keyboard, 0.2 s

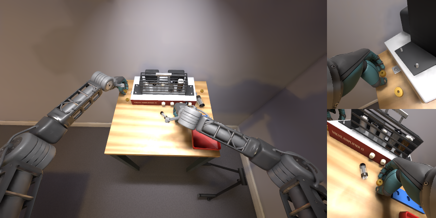R 69 634 330, -10 99 0, 4 0 100, 28, tips 15 26 124, 24 68 125, 6 69 125, -10 40 64. L -239 634 513, 10 100 0, -2 0 -100, 28, tips 15 -26 124, 24 -69 125, 6 -69 125, -10 -41 62. Head 1 59. Camera 650, 0 86 51, 100 0 0

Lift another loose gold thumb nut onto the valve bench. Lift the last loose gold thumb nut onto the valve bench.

R> r21 ring 0 0 1 L> r16 thumb 0 -1 1
